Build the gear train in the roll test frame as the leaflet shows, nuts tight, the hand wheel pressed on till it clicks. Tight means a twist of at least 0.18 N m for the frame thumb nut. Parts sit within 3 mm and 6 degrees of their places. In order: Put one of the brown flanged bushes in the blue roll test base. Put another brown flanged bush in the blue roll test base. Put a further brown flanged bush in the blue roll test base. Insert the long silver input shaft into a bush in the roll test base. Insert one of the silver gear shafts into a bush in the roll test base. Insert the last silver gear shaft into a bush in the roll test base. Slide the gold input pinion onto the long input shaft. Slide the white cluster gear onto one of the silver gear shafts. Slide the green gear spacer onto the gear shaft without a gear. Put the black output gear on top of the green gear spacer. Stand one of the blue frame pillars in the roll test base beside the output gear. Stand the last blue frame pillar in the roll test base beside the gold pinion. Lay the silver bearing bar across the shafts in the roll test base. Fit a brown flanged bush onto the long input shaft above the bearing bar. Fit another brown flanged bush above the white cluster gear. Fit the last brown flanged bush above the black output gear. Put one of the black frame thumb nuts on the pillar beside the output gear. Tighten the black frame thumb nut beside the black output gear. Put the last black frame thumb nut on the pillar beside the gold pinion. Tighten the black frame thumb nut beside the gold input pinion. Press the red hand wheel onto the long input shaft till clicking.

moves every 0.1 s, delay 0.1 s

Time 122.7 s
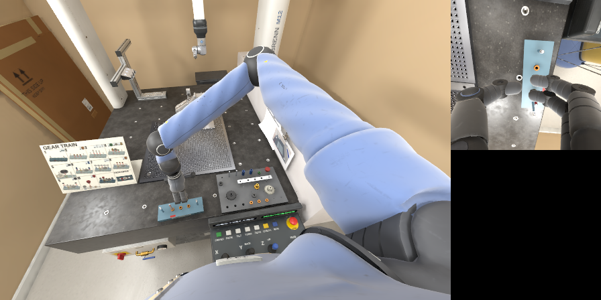C549 R447688346499600500521500402012t500482659i515517660m485516660e531552390

R542499528e552493505
R543499528e553495502
R544500529500500500500e554493499
R545501529e553494498
R544498531
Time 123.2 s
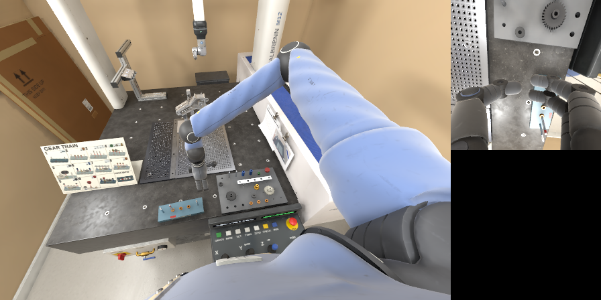C548 R470689361500600500522500402012t500482659i515517660m485516660e558549391

R543498530
R543502527
R540499527e543494491
R536501524
R527509519500499499500
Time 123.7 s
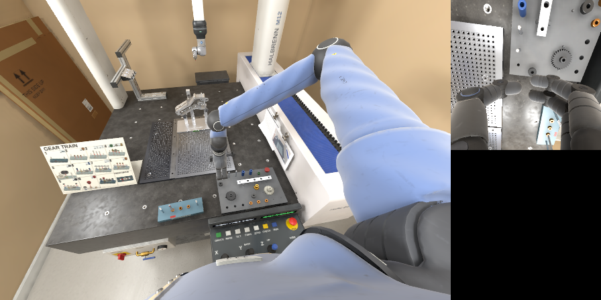C549 R493689377500600500522500402012t500482659i515517660m485516660e584546387

R519516513
R510519506
R503515502501500500500
R500508499
R499502498
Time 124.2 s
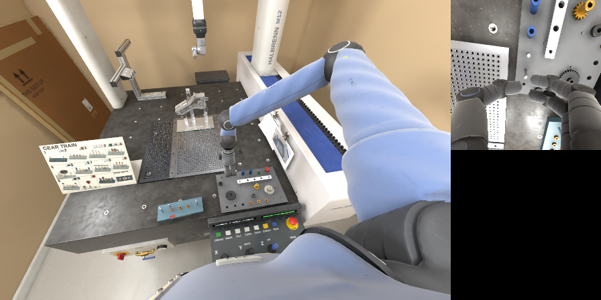C549 R503696384500600499523499403012t500482659i515517660m485516660e591549385

hold
hold
hold
hold
hold
R499504499
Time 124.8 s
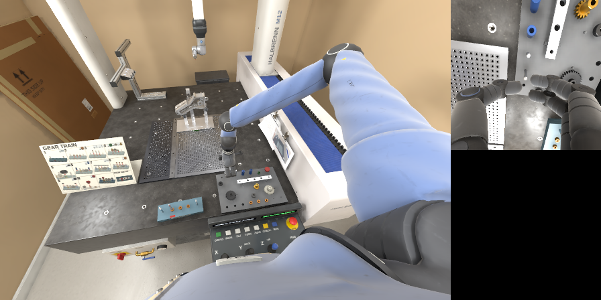C549 R503697384500600500523500403012t500482659i515517660m485516660e591550385

R498510499e502516499
R498512499e505523498
R499512498e506520498
R500511498e504516498
R500508499e501510499
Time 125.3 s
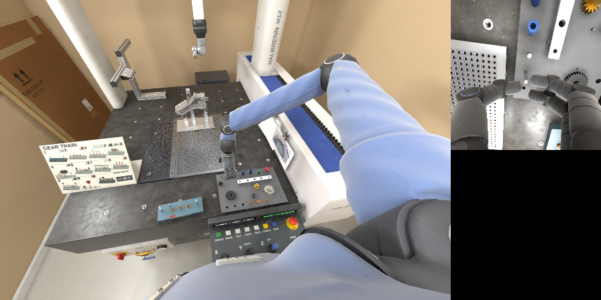C549 R503703384500600500523500403012t500482659i515517660m485516660e592557385

R499505499e501504500
hold
hold
Rt500505500i500496500m500496500
Ri500495500m500495500
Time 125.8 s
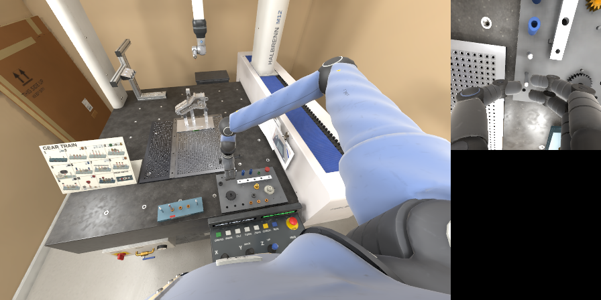C549 R503705384500600500523500403012t500482659i515516660m485516660e592559385

Rt500505500m500495500
Rt500504500i500495500m500495500
Rt500504500i500495500m500495500
Rt500499500i500501500m500500499
Rt500500498i500500499m500500499
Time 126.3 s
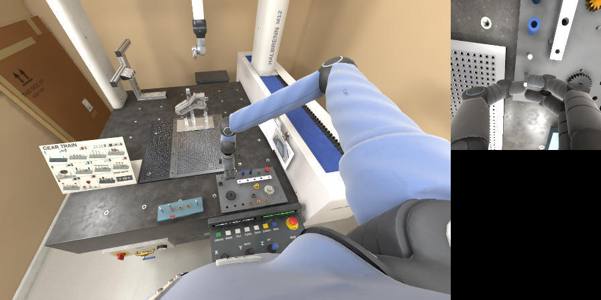C549 R503705384500600500523500403000t500488659i515511660m485508660e591559385

Rt500502497i500498498m500500499
hold
Rm500498500
hold
hold
R499485498i500497499
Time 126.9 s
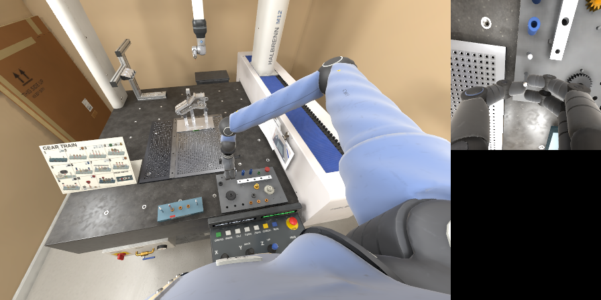C549 R503705384500600500523500403000t500488657i515511659m485508659e591559385

R497472496t500502500
R486467488
R472471478
R461481471t500503499i500497499m500499500e465493510
R457491468
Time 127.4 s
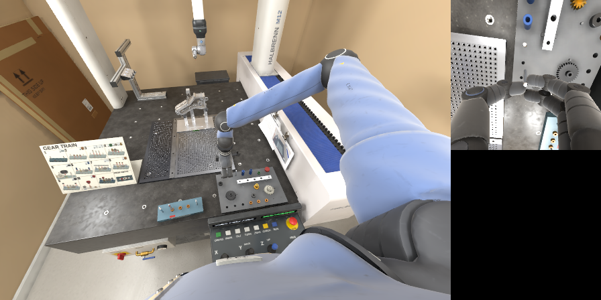C549 R496694379500600500523500403000t500489658i515510660m485507659e588553386

R455495465
R456495465499501500500i500496498
R457496465e453506505
R456496466e451503504
R455496465
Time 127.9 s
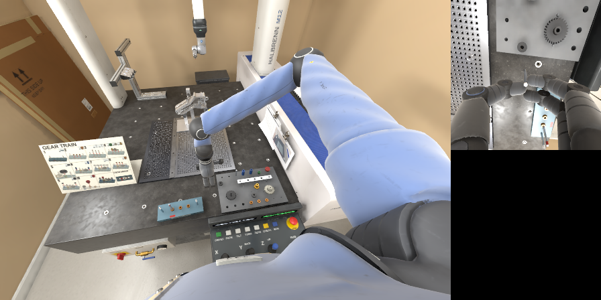C549 R474690362500600500522500402000t500490658i515510660m485506659e564554390

R456496465
R456495466
R456495466
R459497467e450504493
R462499470500501500500
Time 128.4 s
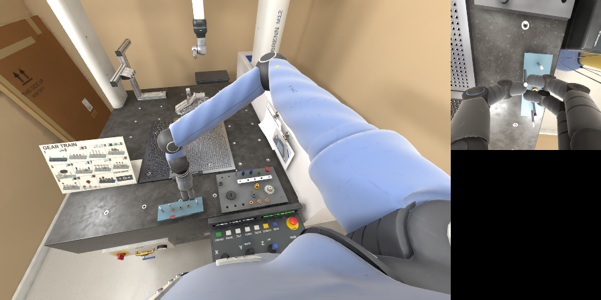C549 R450688344500600500522500402000t500490658i515510660m485506659e535558390

R470506476
R479515482
R489518490
R495516496
R499509498
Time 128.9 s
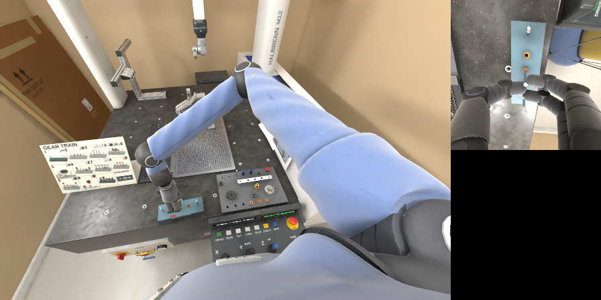C548 R437694334501600500521499402000t500490658i515510660m485506659e518564387

hold
R499499499
hold
hold
R499499499501500500500
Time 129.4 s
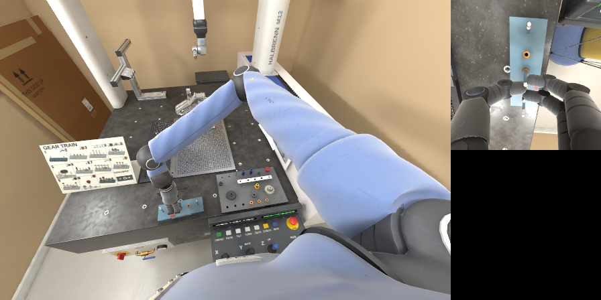C548 R436696334500600499521499402000t500490658i515510660m485506659e518566386

hold
hold
Rt500502500i500495498
R498500498
R497501497
R497501497
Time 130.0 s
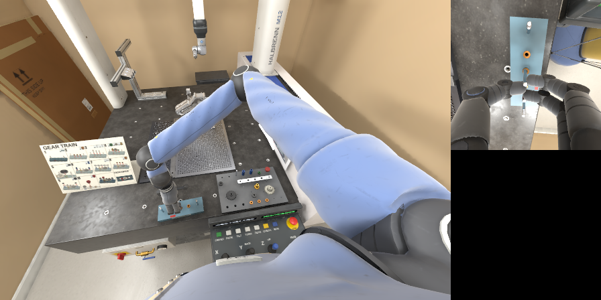C548 R436697334500600500521500402000t500489659i515510660m485506659e517566386

hold
R499501499
R500501499
R500501499
hold
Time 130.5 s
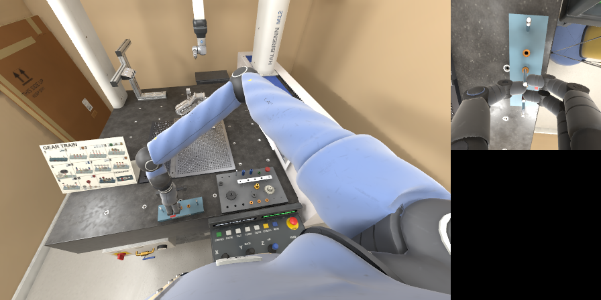C548 R436698333500600500521500402000t500489659i515510660m485506659e516567386

R499501499
R499501499
R500502499
R501503499
R501504499
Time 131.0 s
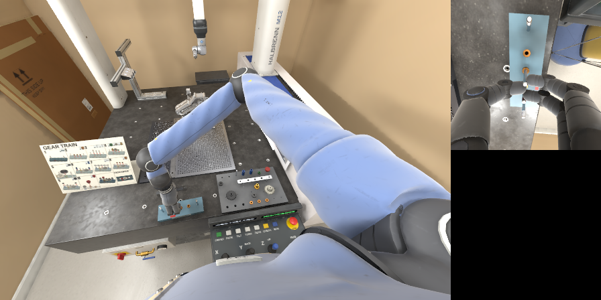C548 R436699334500600500521500402000t500489659i515510660m485506659e516567386

R500504499
R500503499
R500503499
R500503500i500495497m500499500
R500503499t500501499i500497498m500500501
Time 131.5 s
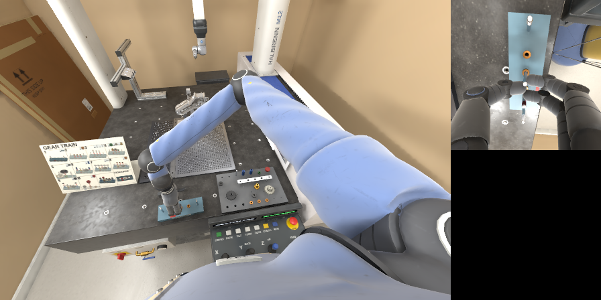C548 R436701334500600500521500402000t500489659i515510660m485506659e517569385

R500502499
Rm500501500
R499499499
hold
Rt500501500i500498499
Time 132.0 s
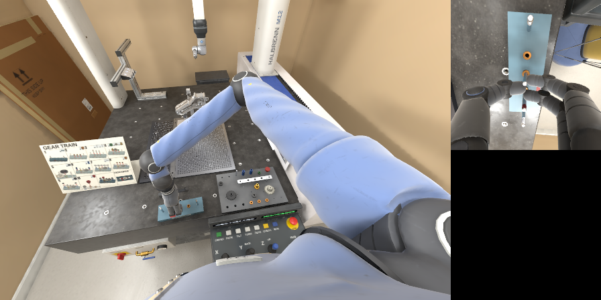C548 R436702334500600500521500402000t500489659i515510660m485507659e517570385

Ri500499500
Rt500499500i500501500
Rt500498500i500502500m500502500
Rt500496499i500503499m500504500
Rt500495500i500504500m500505501
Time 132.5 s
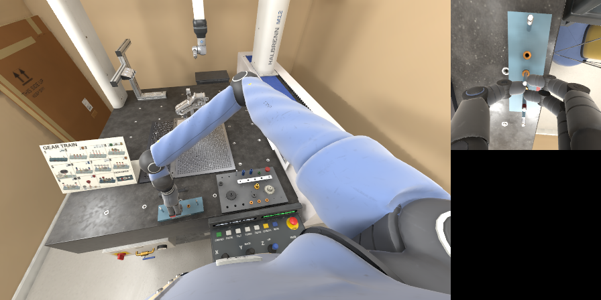C548 R436702334500600500521500402000t500488659i515511660m485507659e517570385

Rt500495500i500505500m500508501
Rt500497500
Ri500502500
hold
hold
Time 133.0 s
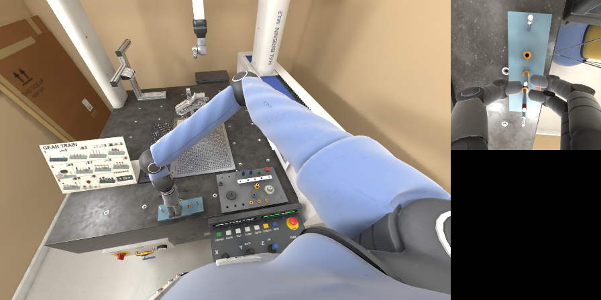C548 R436702334500600500521500402012t500482659i515516660m485516660e517570385

hold
R501486499
R504473502e509480505
R516468510e521472508
R529473518
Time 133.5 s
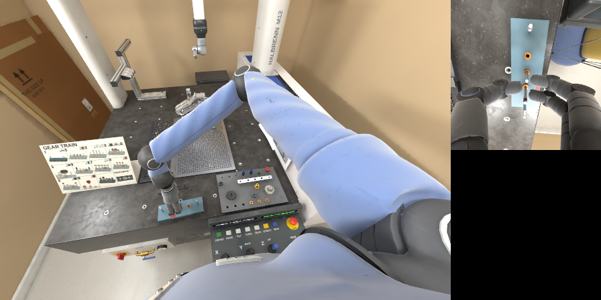C549 R438695335500600500521500402012t500482659i515516660m485516660e519566386

R539483525
R543493528
R544498529
R543499529e553491504
R543499529
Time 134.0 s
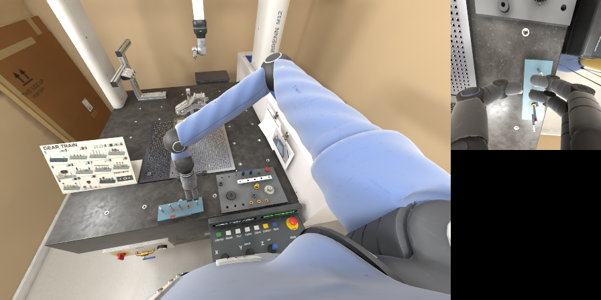C549 R459690349500600500521500402012t500482659i515516660m485516660e543558391

R544498529
R545498529
R545498529e556493495
R544498529e551491494
R543498529e549492492
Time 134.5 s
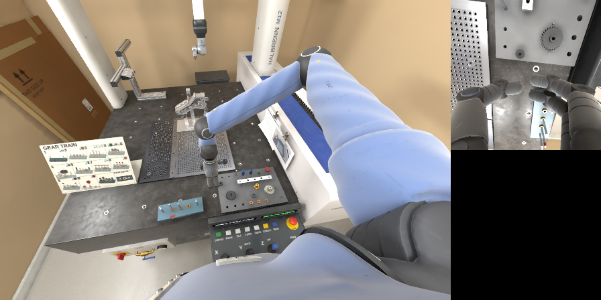C549 R483689365500600500521500402012t500482659i515516660m485516660e572553390

R543497529e550493489
R543498528e549494487
R540499527
R536501524
R529508519
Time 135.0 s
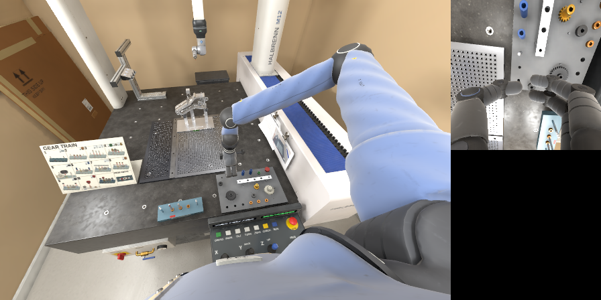C549 R506689380500600500521500402012t500482659i515516660m485516660e596549384

R520516513
R510518506
R502515502
R499508499
R499502498
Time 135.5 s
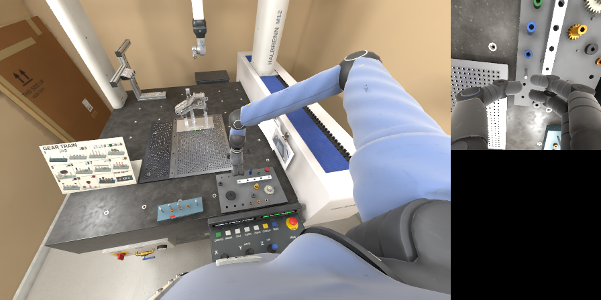C549 R514697385500600500521500402012t500482659i515516660m485516660e604553381

hold
hold
hold
hold
hold
R500504499e500502500
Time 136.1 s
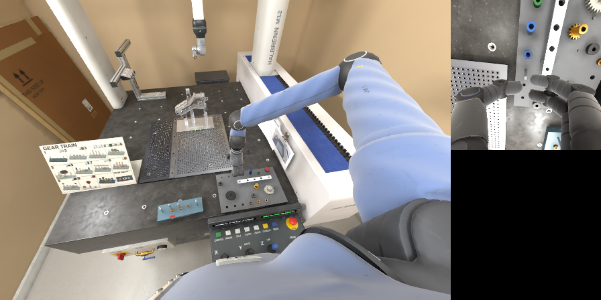C549 R514698385500600500521500402012t500482659i515516660m485516660e604554381

R500509499e500506500
R500512498e499509500
R500512498e500509500
R499510499e500508500
R499508499e499507500
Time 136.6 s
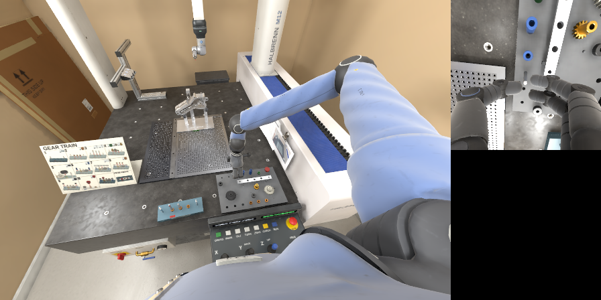C549 R514703385500600500521500402012t500482659i515516660m485516660e603557381

Re499504500
hold
R499498499
Rt500505500i500496500m500495500
Rt500506500i500495500
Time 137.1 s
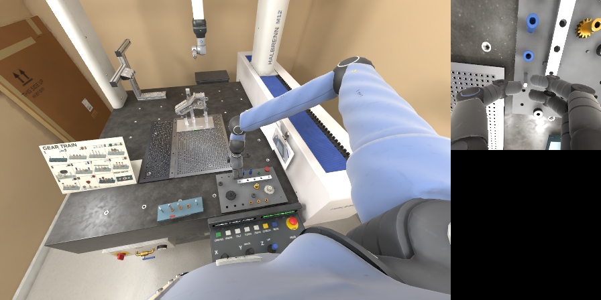C549 R514705385500600500521500402012t500482659i515516660m485516660e602558381

Ri500495500m500495500
Rt500504500i500495500m500495500
Rt500503500i500495500m500495500
Rt500500499i500499499m500499499
Rt500501498i500498498m500500499
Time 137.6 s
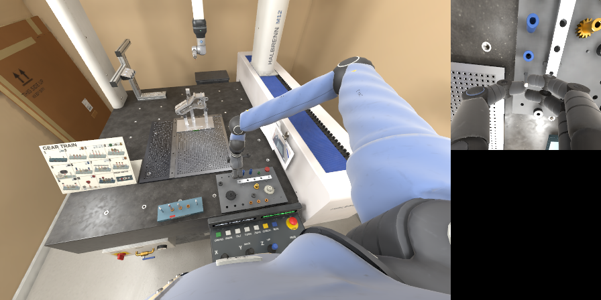C549 R514705385500600500521500402000t500488659i515511661m485508660e602558381

Rt500502497m500500498
Rt500504498i500496498m500498499
hold
Rt500503499
hold
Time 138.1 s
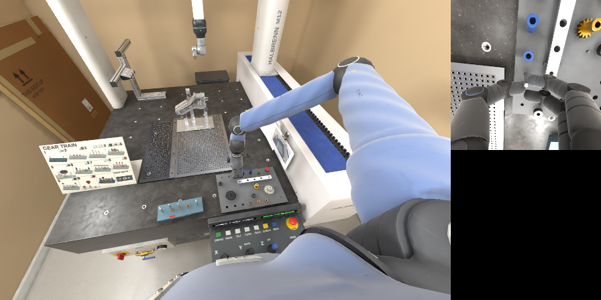C549 R514705385500600500521500402000t500488658i515511660m485507659e602558381

hold
R499485498
R497471497
R486465489
R473468478
R462476471e467489512
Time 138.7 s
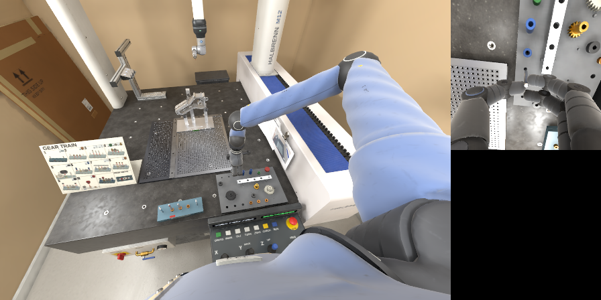C549 R511696384499600500521500402000t500488658i515511660m485507659e603553381

R457485468e460495514
R456491467e456500513
R456491466
R456490466
R456489465
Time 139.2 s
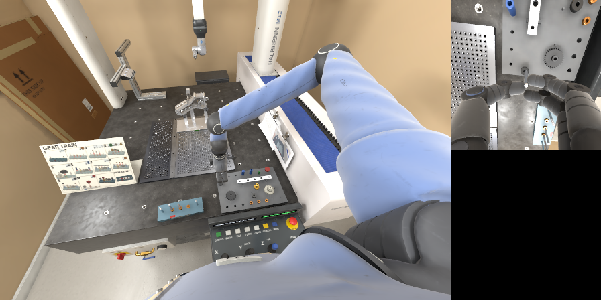C549 R490688368500600501521501402000t500488658i515511660m485507659e581550388

R457490466e452501507
R456490465e449499505
R455490466e449501503
R455491466e449502501
R459494468e453504499
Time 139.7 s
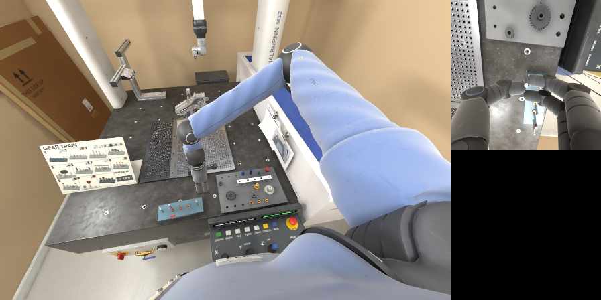C549 R467683351500600501521501402000t500488658i515511660m485507659e553551391

R464497472e459507497
R470507477e467512497
R477516482e473517496
R485525487e483522497
R491527493e490522497
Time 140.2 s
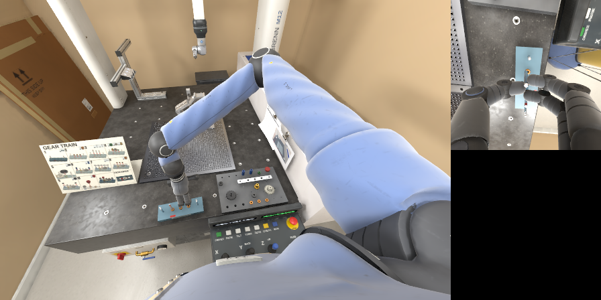C548 R449685338500600500521500402000t500488658i515511660m485507659e531555390

R496525497
R499518498
R499509498
R499502498
hold
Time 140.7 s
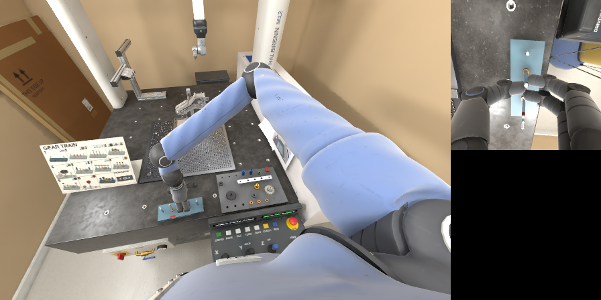C549 R447697336500600500521500402000t500488658i515511660m485507659e527564388

hold
Rt500502499
Rt500501500i500497499m500501501
hold
hold
R499500499t500502499
